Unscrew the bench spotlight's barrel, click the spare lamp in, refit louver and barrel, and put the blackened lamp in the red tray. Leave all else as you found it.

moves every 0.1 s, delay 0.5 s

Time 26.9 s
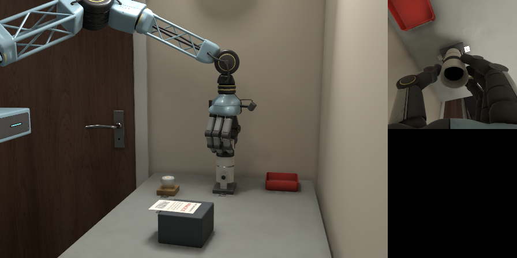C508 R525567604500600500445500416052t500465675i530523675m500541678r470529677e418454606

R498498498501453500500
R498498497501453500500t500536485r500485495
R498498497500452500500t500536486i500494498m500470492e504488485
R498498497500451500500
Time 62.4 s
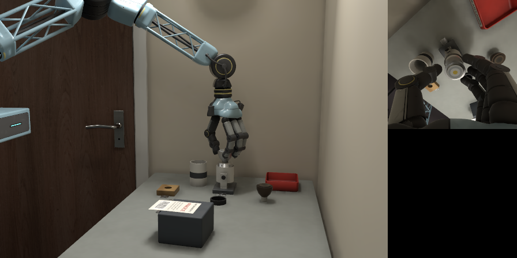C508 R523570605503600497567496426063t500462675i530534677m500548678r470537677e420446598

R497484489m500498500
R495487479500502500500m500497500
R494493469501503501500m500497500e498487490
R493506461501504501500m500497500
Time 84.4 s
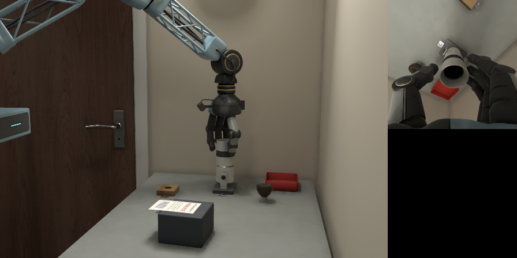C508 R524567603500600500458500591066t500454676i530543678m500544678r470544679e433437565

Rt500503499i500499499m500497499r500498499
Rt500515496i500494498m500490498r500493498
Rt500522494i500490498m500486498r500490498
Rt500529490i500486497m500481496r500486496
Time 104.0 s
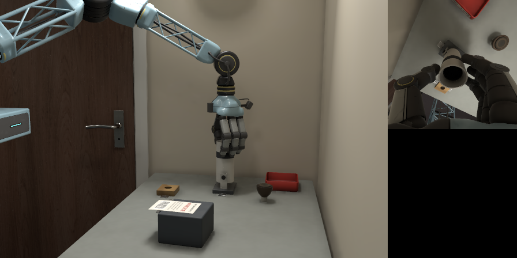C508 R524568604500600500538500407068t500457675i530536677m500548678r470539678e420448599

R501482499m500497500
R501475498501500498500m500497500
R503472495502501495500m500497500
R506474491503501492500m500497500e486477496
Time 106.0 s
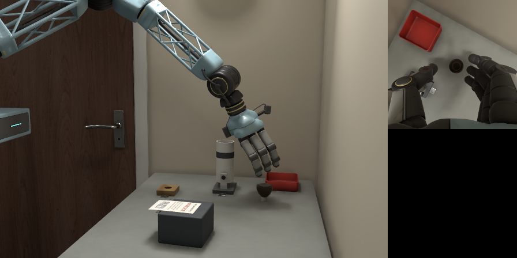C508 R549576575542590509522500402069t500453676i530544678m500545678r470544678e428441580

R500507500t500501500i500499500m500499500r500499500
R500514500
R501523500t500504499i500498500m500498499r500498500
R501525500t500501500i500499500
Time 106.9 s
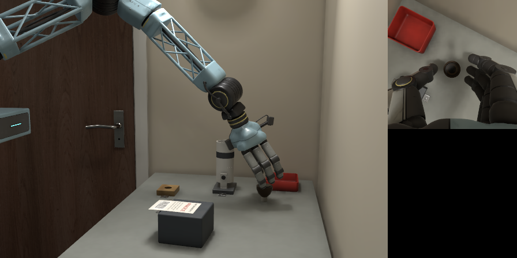C508 R551584573544589509521500402067t500454676i530544678m500544678r470543678e434446576

R500500500t500505500i500495500m500495500r500495500
Rt500505500i500495500m500495500r500495500
Rt500505500i500495500m500495500r500495500
Rt500502500i500499500m500499500r500499500
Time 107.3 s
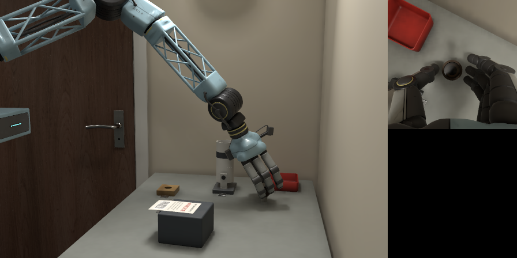C508 R551591573544589509521500402060t500458676i530541678m500541678r470540678e437450574

Rt500505499i500498500m500498500r500498500
Rt500508498i500497499m500496499r500497499
Rt500509498i500496499m500495499r500496499
Rt500509498i500495499m500492499r500495499
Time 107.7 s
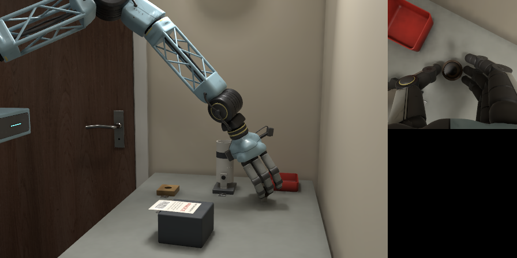C508 R551591573544589509521500402050t500462676i530536678m500536678r470535678e437450574

R500498501
R500494501i500497500m500490498r500497500
R503489505t500507499i500498500m500489498r500498500
R506484511500499500500m500488498r500498500
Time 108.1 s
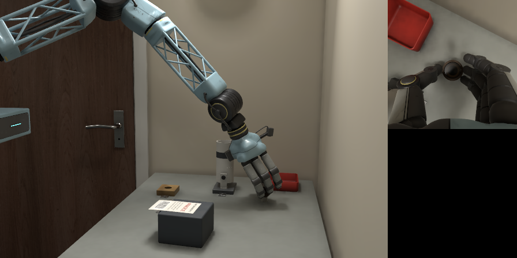C508 R551591573544589509521500402045t500466675i530532678m500535678r470531678e437450574

R511480520500498500500t500508499i500499500
R517477528500497500500
R522477535500496500500e495514523
R524480540500496500500i500499500m500489498r500499500
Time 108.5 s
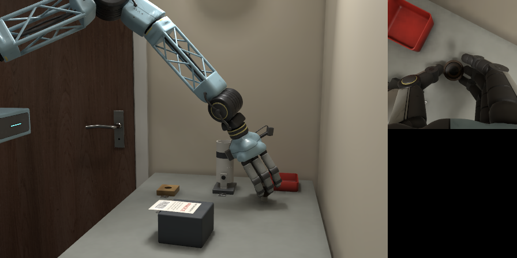C508 R551590573544589509521500402045t500468675i530528677m500536679r470527677e436449575

R525485544500496500500t500506498m500490498
R527490545500496499500t500504499i500501500m500491498r500501500
R526496541500496499500t500503499
R522501537m500492498r500502500
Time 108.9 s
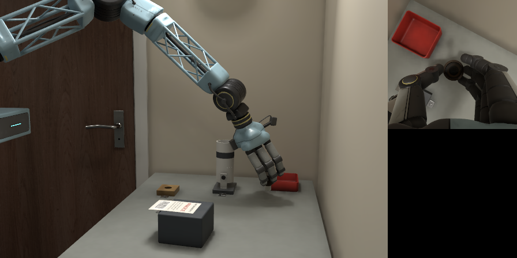C508 R556582581544589511523500403044t500468676i530527677m500536679r470525677e434450580

R517503529501498499500t500504499m500490498
R512504520501498499500t500507498i500499500m500489498r500499500
R507503510t500509498i500498500m500488498r500498500
R503501504
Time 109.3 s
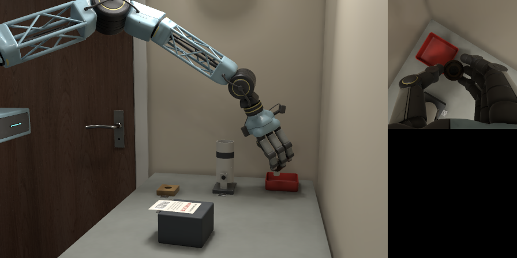C508 R567576598543589513529500404045t500468676i530526677m500536679r470525677e435460589

Rt500509498r500498500
Rt500508498m500490498r500499500
R500500499500499500500t500506499i500501500r500501500
Rt500504499i500502500m500491498r500502500
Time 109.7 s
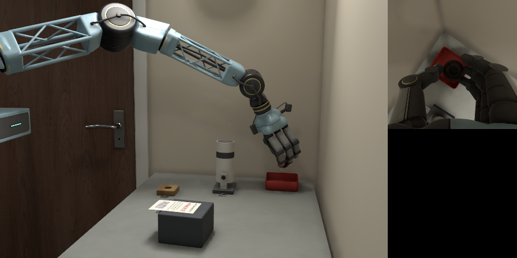C508 R574577611542589514532500405045t500467676i530527677m500535679r470527677e438472591

Rt500503499m500492498
R500502501t500502500i500502501r500502501
R500507503t500504499m500490498r500501500
R500515505t500508498i500499500m500489498r500499500
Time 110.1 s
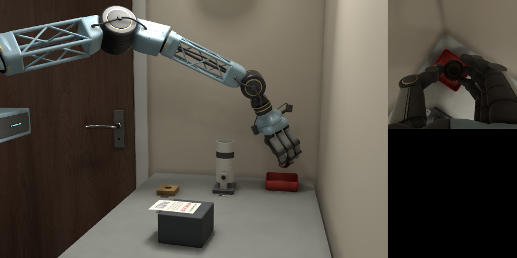C508 R575577612543589515533500405044t500468676i530526677m500536679r470525677e438473591

R500522505t500510497i500497499r500497499
R501524504
R500522501t500508498
R500516500i500501500m500490498r500500501e502512502
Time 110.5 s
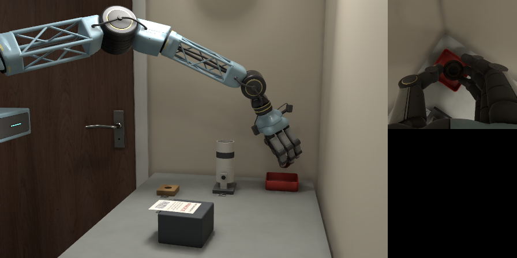C508 R575578612543589515533500406045t500467676i530528678m500535679r470527678e439474590

R500508499t500507499i500501500
R500503500t500506499
Rr500500499
Rt500505499m500491498r500501499
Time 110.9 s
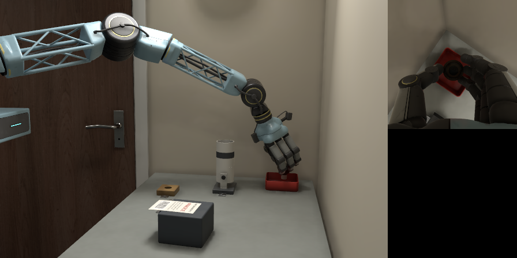C508 R575586614543589515533500406044t500468676i530526677m500535679r470525677e440479591

Rt500504499i500501500m500492498r500502500
hold
Rt500502499m500496499r500501500
Rt500501500i500499500m500500501r500499499
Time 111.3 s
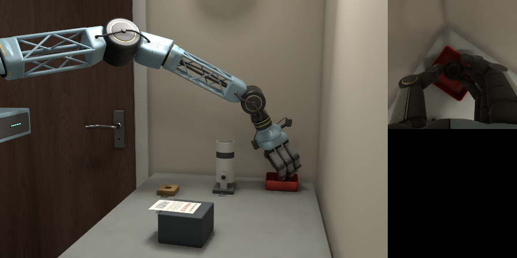C508 R575590614543589515533500406044t500467676i530527677m500535679r470525678e440482591

R500500500t500500499i500499500m500501500
Rt500499500i500501500m500501500r500501500
R500499499i500502500m500501500
Rt500499500i500503500m500501500r500502500
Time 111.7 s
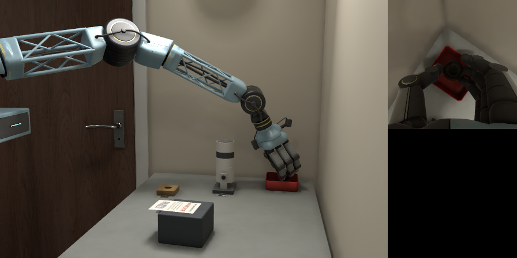C508 R575590614543589515533500406045t500467676i530527677m500535679r470526677e440482591

Rt500495500i500506500m500504500r500505500
Rt500493500i500509500m500505499r500511500
Rt500498500i500503501m500499499r500505501
Rt500498500i500504501m500500499r500505501
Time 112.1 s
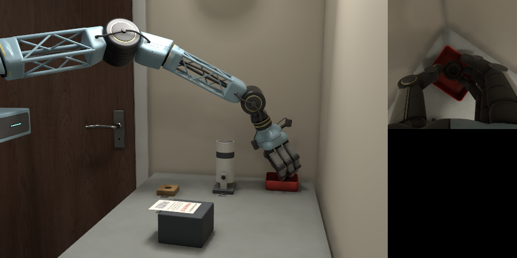C508 R575590614543589515533500406048t500466676i530527677m500537679r470526677e440483591

Rt500496500i500505501m500503500r500506501
Ri500506500m500503500
Ri500504500m500501500
Rm500499500r500502500
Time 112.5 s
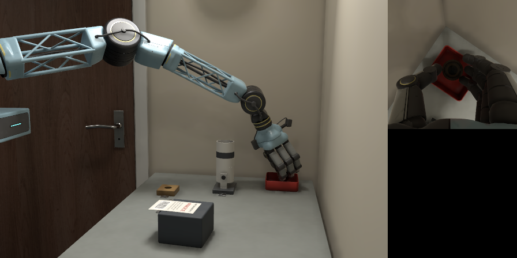C508 R575590614543589515533500406054t500462676i530533677m500540679r470531677e440482591

hold
R500497500
R500492500
R498482500
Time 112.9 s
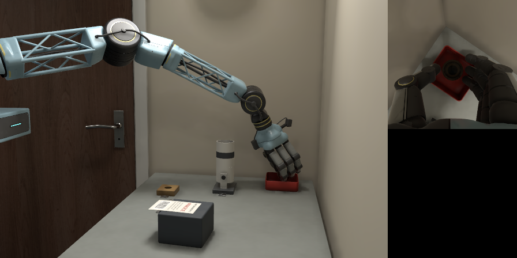C508 R575590614543589515533500406059t500459676i530538678m500542678r470538678e440482591

R495474498
R490465496
R486459495
R481454493
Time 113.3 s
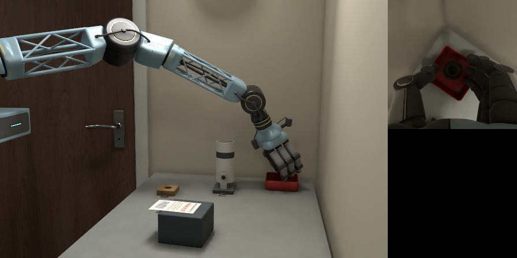C508 R576589614543589515533500406060t500458676i530540678m500541678r470540678e440481591

R476454491e477453504
R475457490t500496500i500504500m500503500r500504500e476456503
R477463491t500493500i500508500m500507500r500508500e478463501
R483472493500500501500t500490500i500510500m500509500r500510500e483472499
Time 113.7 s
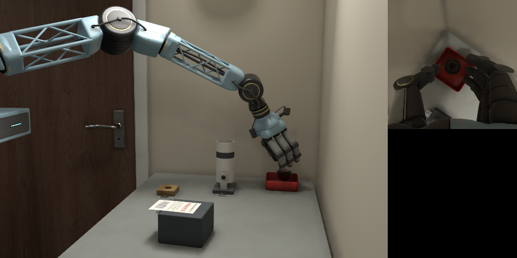C508 R572576613543589515534500406060t500458676i530540678m500541678r470540678e436469592

R488480495m500507500
R494489497
R498496499
hold
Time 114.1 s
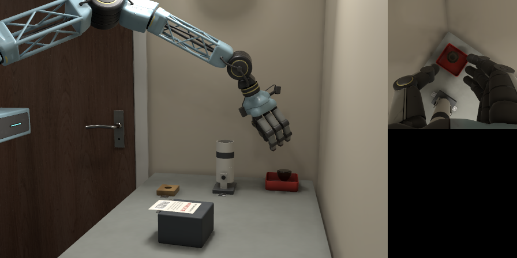C508 R562558610543589516534500406065t500455676i530543678m500543678r470543678e426450593

hold
hold
hold
hold
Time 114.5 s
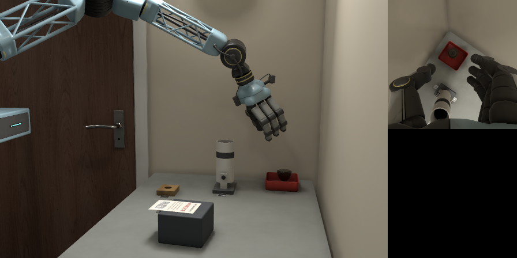C508 R559552608543589516533501406079t500448676i530550678m500550678r470550678e423445592

hold
hold
hold
hold
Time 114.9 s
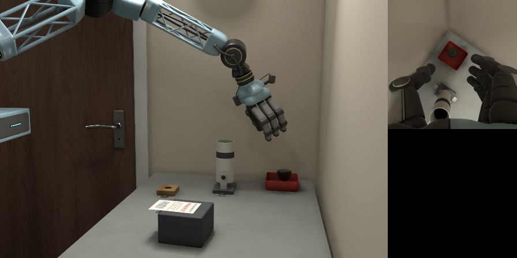C508 R559553608543589516533500406079t500447676i530550678m500550678r470550678e423445592

hold
hold
hold
hold
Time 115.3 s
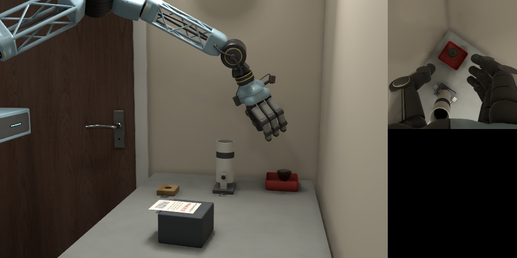C508 R559553608543589516533500406079t500447676i530550678m500550678r470550678e423445592

done
